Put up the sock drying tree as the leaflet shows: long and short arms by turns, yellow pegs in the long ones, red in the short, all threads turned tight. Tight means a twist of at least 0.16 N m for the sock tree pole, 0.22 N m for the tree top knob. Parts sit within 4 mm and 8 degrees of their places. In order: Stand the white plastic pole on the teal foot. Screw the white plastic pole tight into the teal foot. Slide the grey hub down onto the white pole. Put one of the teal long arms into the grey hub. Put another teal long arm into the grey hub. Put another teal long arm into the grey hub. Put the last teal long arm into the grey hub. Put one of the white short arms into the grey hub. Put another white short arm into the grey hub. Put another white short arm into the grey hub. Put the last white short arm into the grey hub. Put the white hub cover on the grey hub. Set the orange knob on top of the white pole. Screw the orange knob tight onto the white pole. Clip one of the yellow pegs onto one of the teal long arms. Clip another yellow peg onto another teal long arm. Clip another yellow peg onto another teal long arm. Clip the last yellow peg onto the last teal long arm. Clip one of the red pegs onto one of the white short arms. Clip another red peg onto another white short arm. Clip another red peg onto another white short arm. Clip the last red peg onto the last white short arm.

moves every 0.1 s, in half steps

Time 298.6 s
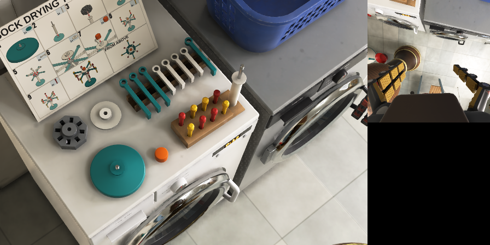C565 R628789404500600500563500578132e613650327

R500496496
B503500500
B511500500
B520500500
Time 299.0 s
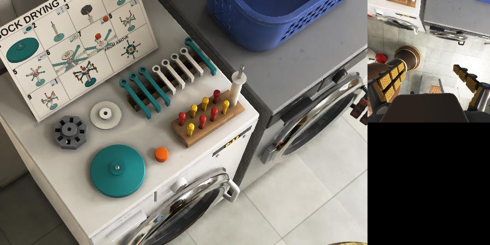C565 R626789405500600501563500578132e612650328

B525500500
B522500500
B514500500
hold
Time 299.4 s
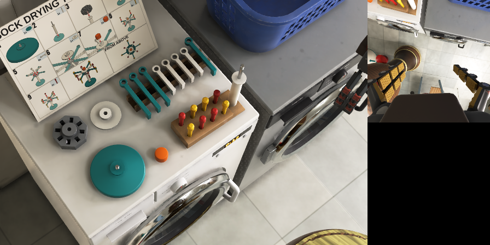C565 R618790411501600500563500578132e605650333

hold
hold
hold
hold
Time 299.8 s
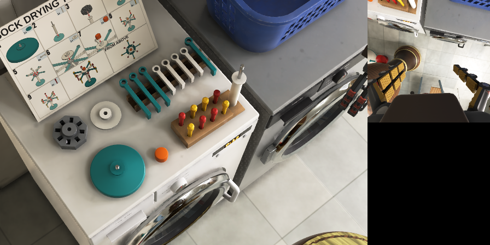C565 R620789410500600500563500578132e605650333

hold
hold
hold
R498496496500500500460
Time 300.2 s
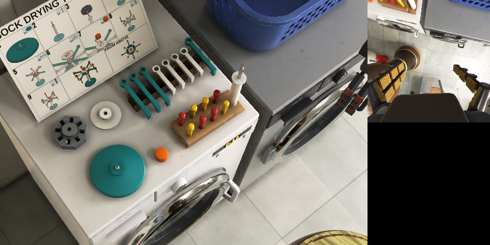C565 R620789410500600500563500578132e605650333

R480498505500500500460
R453502519500500500460
R417508534500498500500
R391510544500498500460
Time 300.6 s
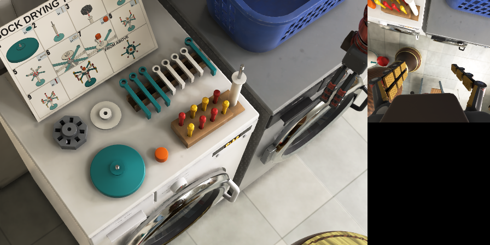C565 R607791416501600500563500578120e602652337

R376510549502498500460
R374510549502498502460
R376510547502498502460
R378510547502498502460
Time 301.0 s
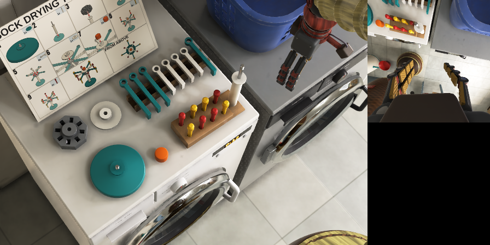C565 R581794427501600500562499579084e591657345

R376512549
R378514547
R397516541502498502500
R422518531
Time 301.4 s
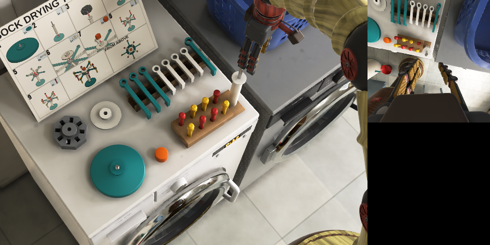C565 R557797436501600500561499579058e579664354

R453516517
R477512506
R494504500
hold
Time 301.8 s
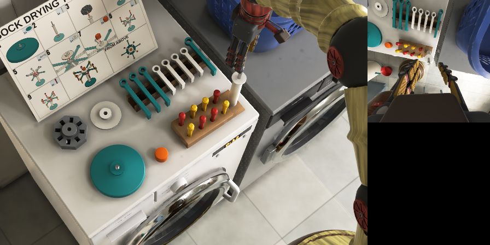C565 R552800438500600500561500579058e576668357

hold
hold
R500498498
hold
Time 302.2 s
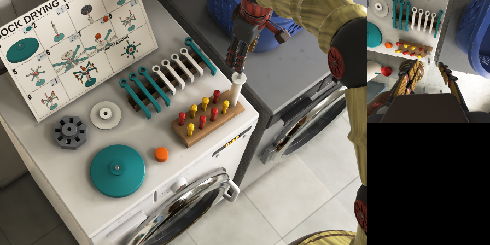C565 R552800438500600500561500579058e576668357

R502496496
R502494494
hold
R500494496
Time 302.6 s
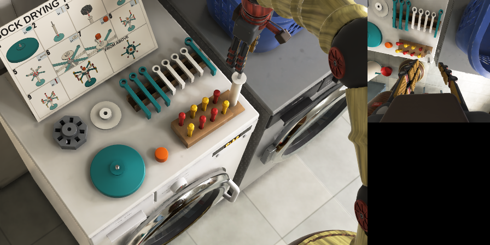C565 R553800438500600500561500579058e576667357

hold
hold
R504510494
R509526491500498500500
R509548491
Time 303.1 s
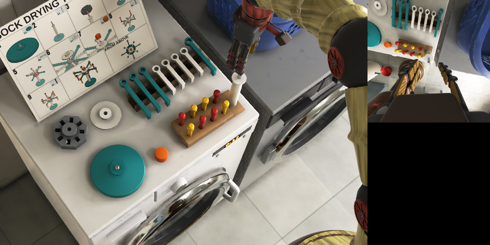C565 R553802438500600500561500579058e576669358

R502562496
R500570496
R500570496
R500564494
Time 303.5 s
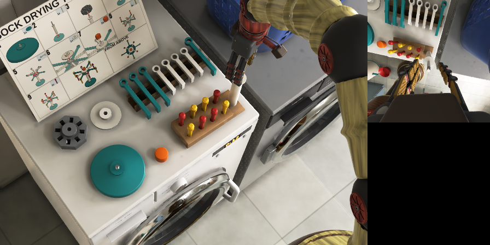C565 R554815438500600500560500580058e574676364

R500552496
R500536496
R500522496
R500508496
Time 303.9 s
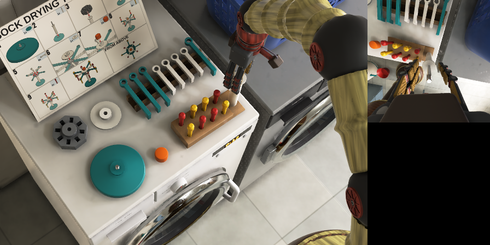C565 R554827437500600500560500580058e573681367

hold
hold
R500494498500500500473
hold
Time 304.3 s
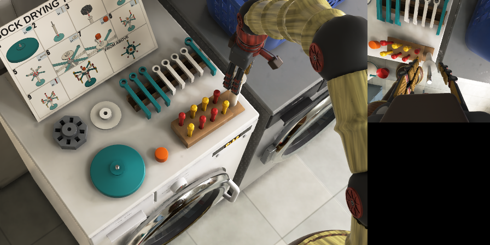C565 R554827437500600500560500580058e573682367

hold
hold
hold
hold
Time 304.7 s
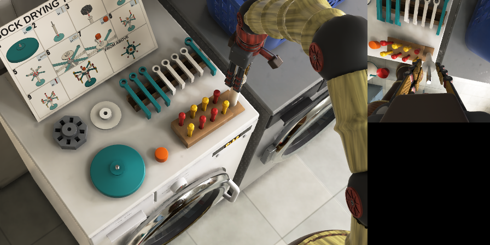C565 R554827437500600500560500580038e573682367

hold
hold
hold
R500498498500500500490
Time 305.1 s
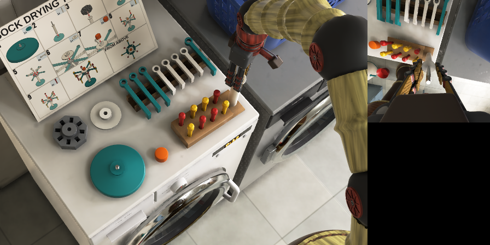C565 R554827437500600500560500580038e573682367

hold
hold
hold
hold
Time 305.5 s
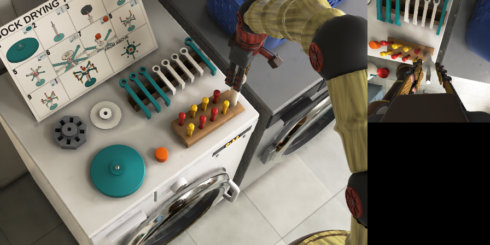C565 R554827438500600500560500580038e573682368

hold
hold
R500476496
R500452496
R498420496
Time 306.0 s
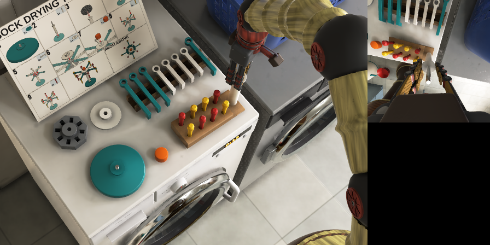C565 R554823437500600500560500580037e574679366

R494402494500498500500
R485396487500494500500
R473402478498488500500
R450416466498480500500
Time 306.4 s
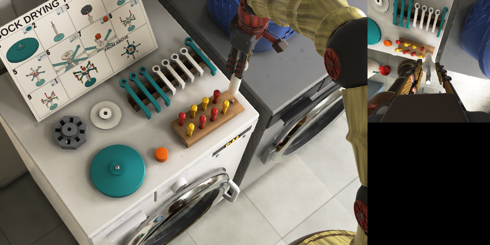C565 R551804435500600500557500582037e574668356

R429432453500474500500
R410458439500466500500
R401480431500460500500
R397500426498458502500
